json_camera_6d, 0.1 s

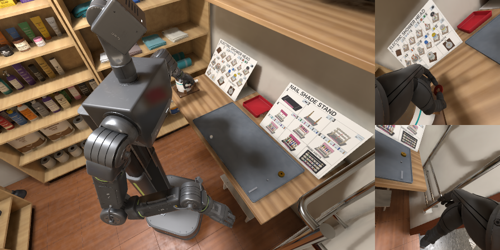R 126 352 722, 11 65 75, 96 14 -26, 81, tips 13 -10 103, 18 89 104, 3 90 105, -11 90 102, -24 88 86. L 12 -261 1265, 11 65 75, -82 48 -30, 10, tips 14 -24 90, 15 -54 91, 5 -38 53, -8 -35 47, -18 -35 43. Base. Camera 925, -11 -65 -75
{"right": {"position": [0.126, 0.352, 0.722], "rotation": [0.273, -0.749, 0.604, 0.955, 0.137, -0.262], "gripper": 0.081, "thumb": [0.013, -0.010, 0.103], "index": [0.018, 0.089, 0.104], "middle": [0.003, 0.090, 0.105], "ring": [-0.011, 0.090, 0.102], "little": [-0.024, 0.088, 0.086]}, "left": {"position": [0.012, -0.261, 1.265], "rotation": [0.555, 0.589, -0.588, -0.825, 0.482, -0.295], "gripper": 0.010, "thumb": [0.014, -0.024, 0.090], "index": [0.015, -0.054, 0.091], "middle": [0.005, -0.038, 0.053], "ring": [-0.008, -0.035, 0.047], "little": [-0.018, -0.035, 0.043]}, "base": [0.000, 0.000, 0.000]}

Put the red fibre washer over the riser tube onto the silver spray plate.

{"right": {"position": [0.126, 0.352, 0.722], "rotation": [0.273, -0.749, 0.604, 0.955, 0.138, -0.261], "gripper": 0.081, "thumb": [0.013, -0.010, 0.103], "index": [0.018, 0.089, 0.104], "middle": [0.003, 0.090, 0.105], "ring": [-0.011, 0.090, 0.102], "little": [-0.024, 0.088, 0.086]}, "left": {"position": [-0.011, -0.321, 1.294], "rotation": [0.658, 0.525, -0.539, -0.745, 0.557, -0.367], "gripper": 0.000, "thumb": [0.014, -0.031, 0.087], "index": [0.016, -0.047, 0.088], "middle": [0.005, -0.038, 0.053], "ring": [-0.008, -0.035, 0.047], "little": [-0.018, -0.035, 0.043]}, "base": [0.000, 0.000, 0.000]}
